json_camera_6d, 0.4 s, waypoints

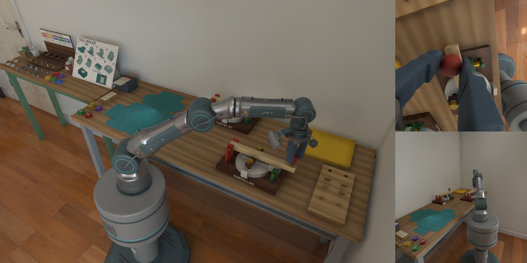R 394 117 1174, 2 79 62, -89 29 -35, 33. Base. Camera 987, -2 -78 -62
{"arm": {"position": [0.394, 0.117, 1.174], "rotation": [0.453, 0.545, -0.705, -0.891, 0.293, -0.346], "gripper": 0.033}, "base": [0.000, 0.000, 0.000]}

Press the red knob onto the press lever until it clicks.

{"arm": {"position": [0.394, 0.126, 1.181], "rotation": [0.454, 0.544, -0.706, -0.891, 0.294, -0.346], "gripper": 0.024}, "base": [0.000, 0.000, 0.000]}
